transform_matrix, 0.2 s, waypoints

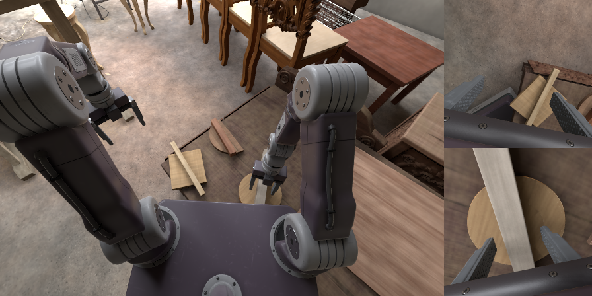R 269 -141 432, -17 3 -98, -19 -98 0, 75. L 374 351 639, 0 0 -100, 71 -70 0, 110. Camera 9 4 1165, 51 3 -86, 5 -100 0
right matrix: 0.967 -0.192 -0.170 0.269 -0.189 -0.981 0.034 -0.141 -0.173 -0.001 -0.985 0.432; gripper: 0.075
left matrix: 0.704 0.710 -0.001 0.374 0.710 -0.704 0.001 0.351 -0.001 -0.001 -1.000 0.639; gripper: 0.110

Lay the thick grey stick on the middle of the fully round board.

right matrix: 0.965 -0.199 -0.169 0.272 -0.196 -0.980 0.035 -0.142 -0.172 0.000 -0.985 0.469
left matrix: 0.712 0.703 -0.003 0.374 0.703 -0.712 -0.002 0.351 -0.004 0.000 -1.000 0.639
